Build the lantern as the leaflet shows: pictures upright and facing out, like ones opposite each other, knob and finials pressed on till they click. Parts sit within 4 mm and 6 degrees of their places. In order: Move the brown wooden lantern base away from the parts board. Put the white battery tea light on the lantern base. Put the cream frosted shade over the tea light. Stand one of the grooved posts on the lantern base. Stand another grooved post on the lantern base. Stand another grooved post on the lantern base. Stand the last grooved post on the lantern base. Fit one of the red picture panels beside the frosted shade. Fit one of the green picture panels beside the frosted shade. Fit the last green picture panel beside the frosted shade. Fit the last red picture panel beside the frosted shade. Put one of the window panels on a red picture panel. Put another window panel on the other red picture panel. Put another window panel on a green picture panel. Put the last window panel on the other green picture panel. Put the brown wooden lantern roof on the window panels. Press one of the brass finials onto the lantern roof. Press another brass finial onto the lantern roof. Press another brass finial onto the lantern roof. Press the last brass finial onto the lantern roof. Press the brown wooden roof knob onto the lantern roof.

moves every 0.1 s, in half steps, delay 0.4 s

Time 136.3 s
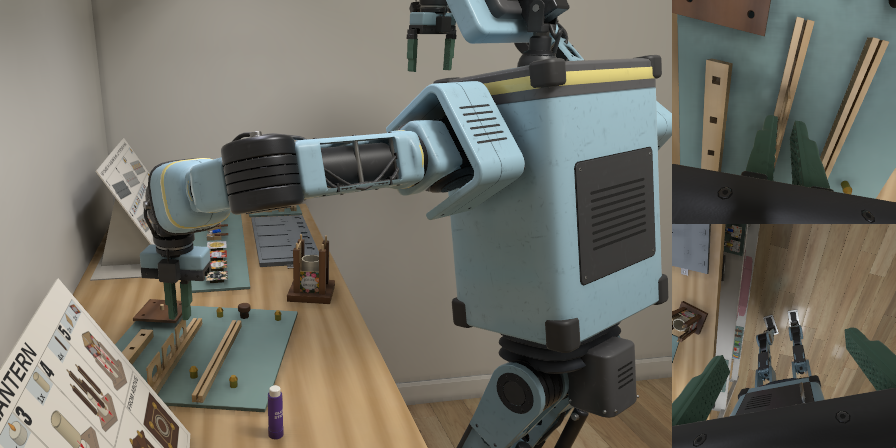C518 R558525623500600500580500560110e625506632 L431628495500600500600500491014e477546438

L500516500
L500510500
hold
hold
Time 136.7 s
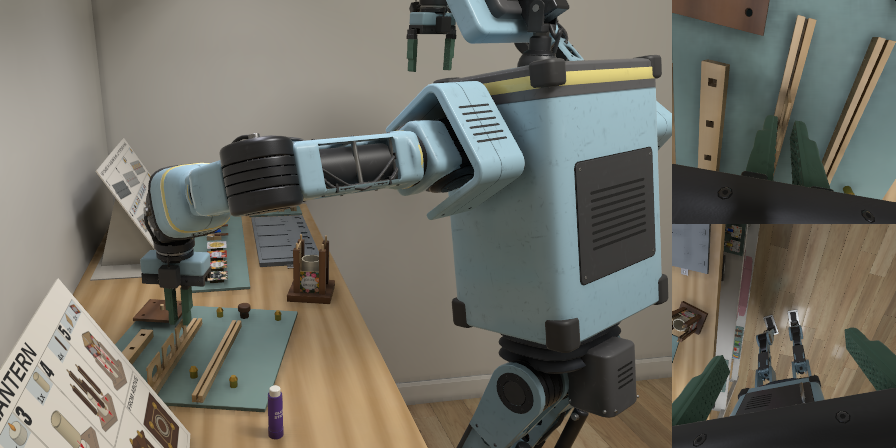C518 R558525623500600500580500560110e625506632 L431631495500600500600500491014e476547439

L500500500501500502486
hold
hold
hold
